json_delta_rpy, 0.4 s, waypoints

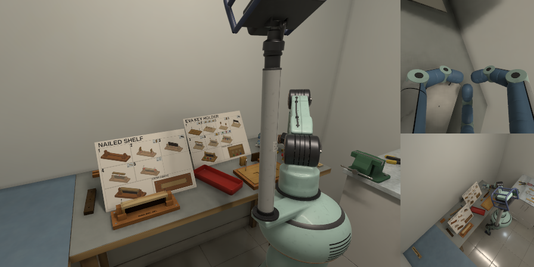R 586 -333 47, 91 29 -31, 41 -75 51, 15, tips 0 -15 133, 13 7 132, -13 8 132. Base. Camera -524 675 634, 84 -41 -35, -44 -90 0

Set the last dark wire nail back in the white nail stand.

{"arm": {"position": {"x": -1.2, "y": -0.8, "z": 10.4}, "thumb": {"thumb_x": 0.0, "thumb_y": 0.2, "thumb_z": -0.1}, "index": {"index_x": 0.2, "index_y": 0.0, "index_z": -0.1}, "middle": {"middle_x": 0.0, "middle_y": 0.1, "middle_z": 0.6}}}
